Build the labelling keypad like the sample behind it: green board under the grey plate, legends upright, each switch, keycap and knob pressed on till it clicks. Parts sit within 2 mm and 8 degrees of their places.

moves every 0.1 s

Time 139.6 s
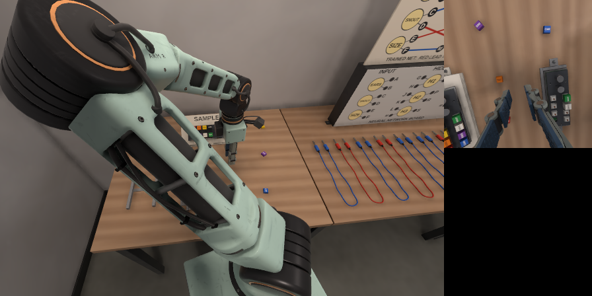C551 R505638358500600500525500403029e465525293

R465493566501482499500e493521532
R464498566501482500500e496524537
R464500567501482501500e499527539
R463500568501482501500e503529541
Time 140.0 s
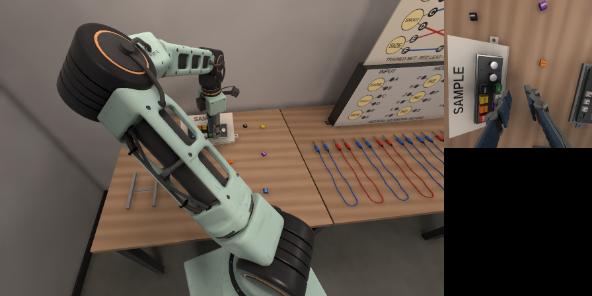C551 R490636387502600500550499413029e463536308

R463500567502482501500e506532542
R465500565502483501500
R468501560502484501500
R472502553502486501500
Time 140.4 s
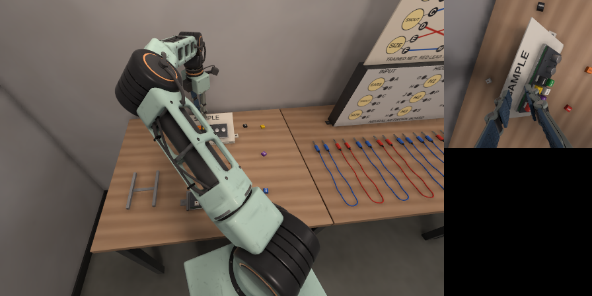C551 R475636415502600501571499429029e468552328

R476505544502488501500
R480512537502490501500
R487521525501493501500
R493528514
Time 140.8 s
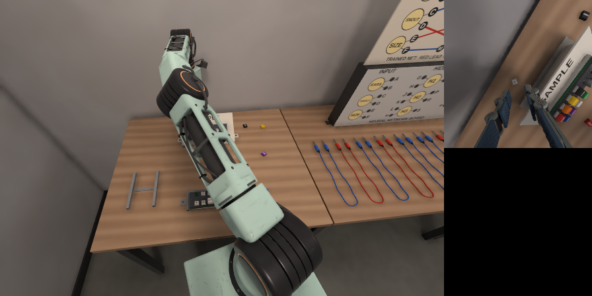C551 R467641430503600501581499441029e479568342

R497531506501499501500
R499529502
R499524501
R500519501
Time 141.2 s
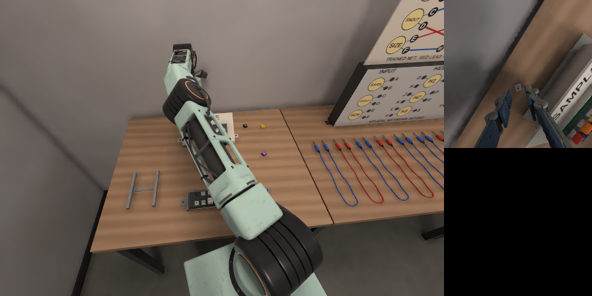C551 R466653432502600502581499442029e479574344

R500512501
R500506500
hold
hold
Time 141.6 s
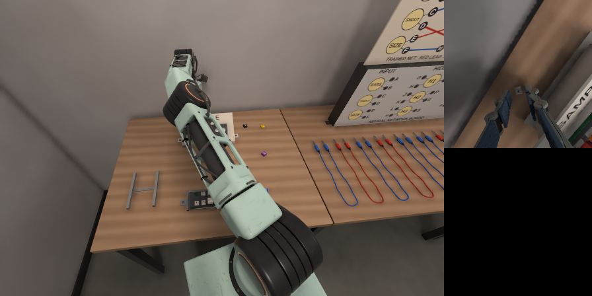C551 R466657432502600502581500441029e478576344

hold
R500503500
R501506500
R501509500e497506499
R500509500
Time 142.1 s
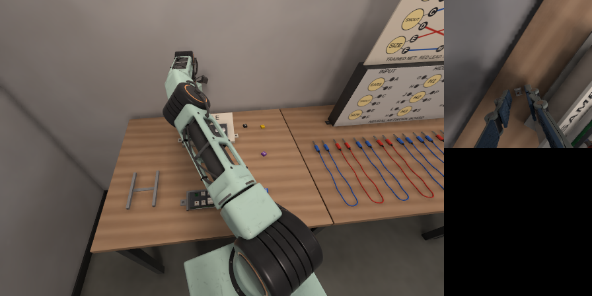C551 R467659432502600502581500441029e478577344

R500508500
R501507500500500500478
R501504500
R500502500
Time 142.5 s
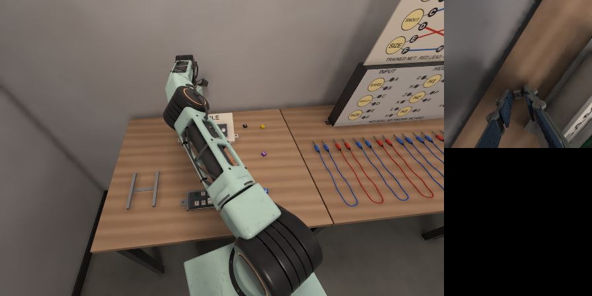C551 R467662432502600502581500442021e478579344

hold
hold
hold
hold
R500497500
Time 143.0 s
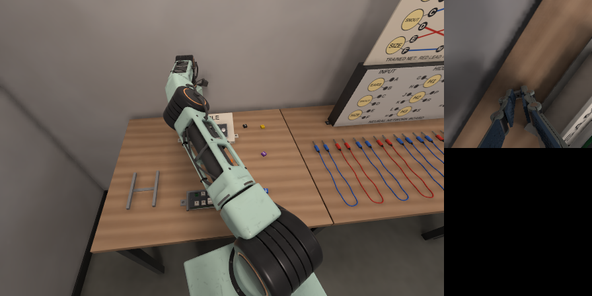C551 R467662432502600502581500441014e477579344

R500492500
R500480500
R500468499
R500458499
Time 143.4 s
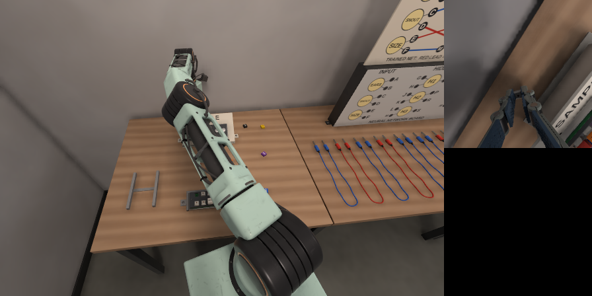C551 R467654432502600503581500442014e478574343

R501455498500501500500
R502462490500503500500
R502474479499505500500e483471478
R503486466499508500500e472468466
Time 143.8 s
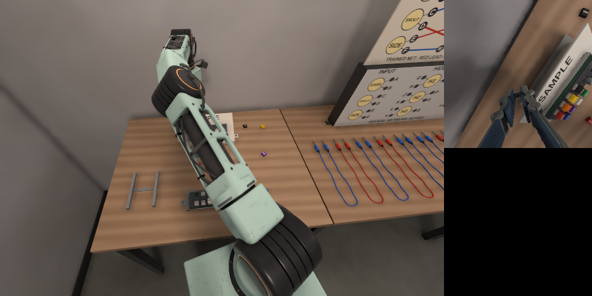C551 R467638427501600503579501438014e475562338

R504495456499510500500e469466458
R506499446499512499500e470466451
R508500436499515498500
R508501429499516499500
